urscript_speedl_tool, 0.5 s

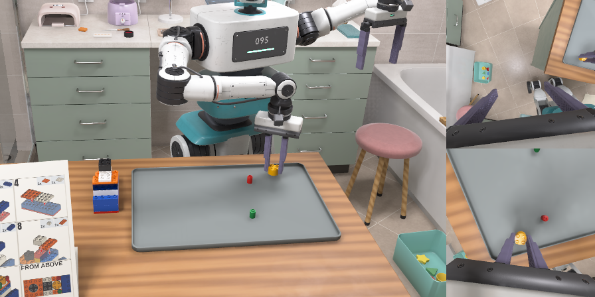R 188 805 1381, 0 100 0, -96 0 29, 30. L 501 541 1601, 0 100 0, -87 0 -49, 128. Base. Camera 838, 2 48 88, 100 -5 0

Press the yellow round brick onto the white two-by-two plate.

speedl(in_tool([0.082, 0.108, -0.095, 0.00, 0.01, -0.15]), a=5) # right
rq_move(254) # right
speedl(in_tool([0.000, 0.000, 0.000, 0.00, 0.00, 0.00]), a=5) # left
rq_move(0) # left
set_base([0.000, 0.000, 0.000])
